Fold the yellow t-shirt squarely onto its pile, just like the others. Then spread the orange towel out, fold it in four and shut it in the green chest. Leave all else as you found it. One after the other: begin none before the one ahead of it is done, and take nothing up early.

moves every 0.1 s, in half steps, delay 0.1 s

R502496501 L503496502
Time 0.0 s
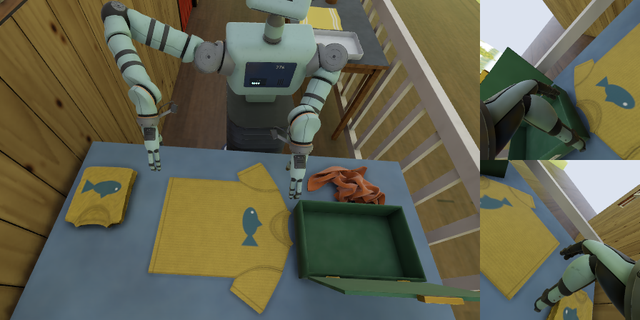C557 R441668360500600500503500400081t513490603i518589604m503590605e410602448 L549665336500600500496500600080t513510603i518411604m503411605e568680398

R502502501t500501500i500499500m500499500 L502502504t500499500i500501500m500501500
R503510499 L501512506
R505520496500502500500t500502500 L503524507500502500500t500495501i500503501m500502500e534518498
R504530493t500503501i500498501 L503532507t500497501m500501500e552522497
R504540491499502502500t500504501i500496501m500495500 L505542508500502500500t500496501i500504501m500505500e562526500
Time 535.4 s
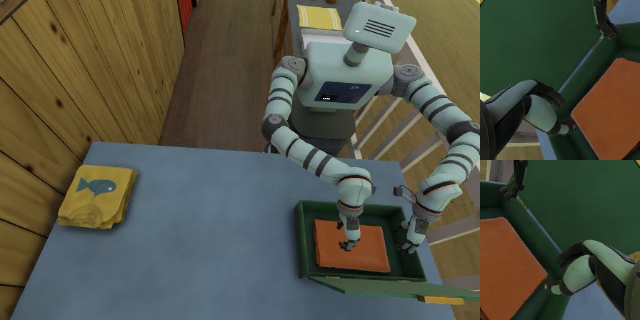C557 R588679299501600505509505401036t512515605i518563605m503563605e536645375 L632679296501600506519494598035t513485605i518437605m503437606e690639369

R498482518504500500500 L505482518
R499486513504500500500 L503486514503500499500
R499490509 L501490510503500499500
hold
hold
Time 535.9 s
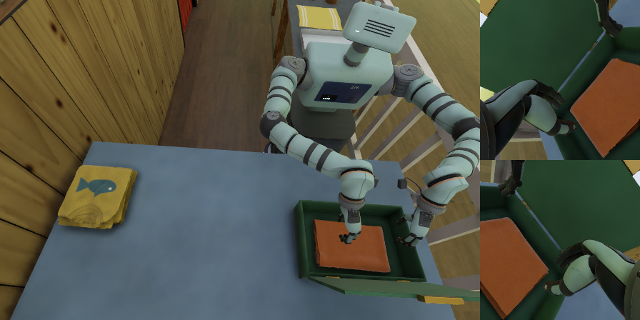C557 R587675302500600509509509401036t512515605i518563605m503563605e535642376 L632675300501600508519492598035t513485605i518437605m503437606e692636370

hold
B501494500
B504481499
R493498503 B507466499
B509456499
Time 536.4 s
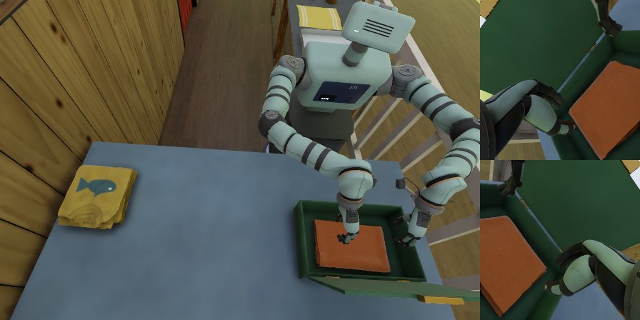C557 R584674302499600509509509401036t512515605i518563605m503563605e531642375 L629675299500600509519492598035t513485605i518437605m503437606e688636369

B509454499
B508460499
B505474499
L518496505 B502490499
hold
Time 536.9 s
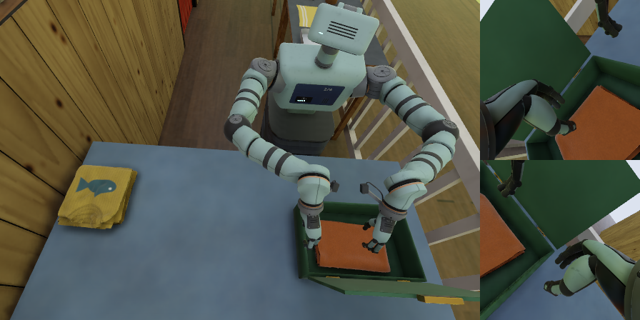C557 R559675298501600509509509401036t512515605i518563605m503563605e509642372 L604675296502600509520491598035t513485605i518437605m503437606e667636366

hold
hold
hold
hold
hold
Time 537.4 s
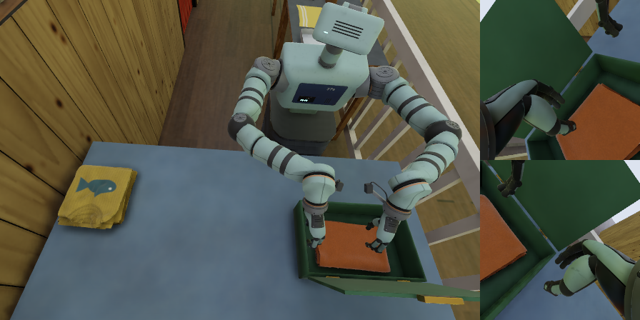C557 R561675299500600509508509401036t512515605i518563605m503563605e509642373 L606675296501600509520491598035t513485605i518437605m503437606e666636366

hold
Lt500499500i500501500
R497496508497500501500 L502490504497498501500t500500499i500499500
R490494512496498500500 L501484503493498500500t500501500m500498500
R484490518496498500500 L501476503487496501500
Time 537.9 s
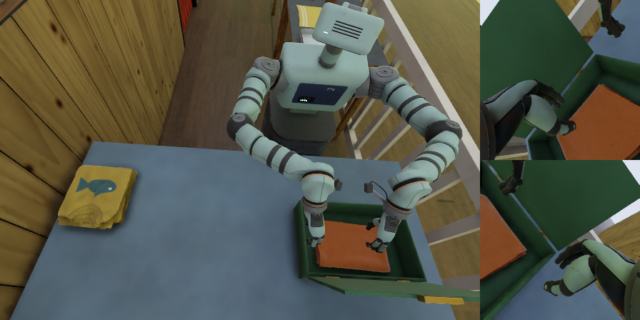C557 R561675299500600507509507401036t512515605i518563605m503563605e508642373 L607674296500600507519493598035t513485604i518437605m503437606e666636366

R482488524493496500500 L502468504484494502500t500502500i500498500m500498500
R479488532488494500500 L505462503482492503500t500502500m500498500
R475488539488494500500i500501500m500501500 L507456500479492503500t500502500i500498500
R474486540487494499500 L507454497476492504500t500503500i500498500m500498500
R474486540488492497500t500499500 L505454496476492504500i500498500
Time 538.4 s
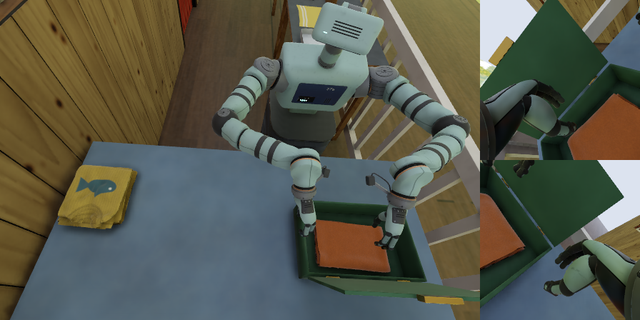C557 R555672307500600498513498401036t512515605i518564605m503564605e497643377 L608665295498599490513510599040t513487605i518434605m503434606e671632368

R473488542488492497500i500501500 L503454495477492502500t500503500i500497500m500497500
R474488545485492497500m500501500 L505454492477494502500
R473488549483492496500 L505452489476494501500t500503500i500497500m500497500
R474488552483490496500t500499500i500501500m500501500 L505452489476496501500
R474490555483488496500 L503450488476496501500t500504500i500497500m500497500
